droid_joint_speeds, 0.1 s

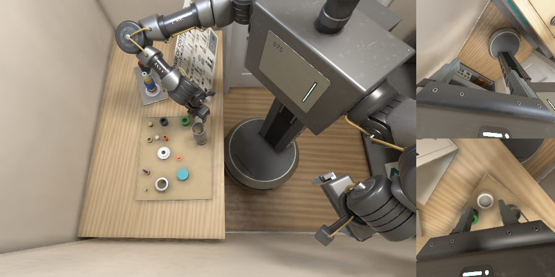R joints 80 32 -122 130 -65 -30 -10, 326 -233 74, 0 0 -100, -22 98 0, 56. L joints -11 139 38 140 -58 48 160, 304 317 471, -11 0 -99, -23 -97 3, 110. Torso joints 818. Base. Camera 530 178 1045, -17 -29 -94, -79 62 -5

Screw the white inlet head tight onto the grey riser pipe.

[0.00, -0.01, -0.01, 0.00, -0.02, 0.02, -0.04, 0.50, 0.00, 0.01, 0.01, 0.00, 0.01, 0.00, 0.01, 0.00, -0.001, 0.000, 0.000, 0.00]
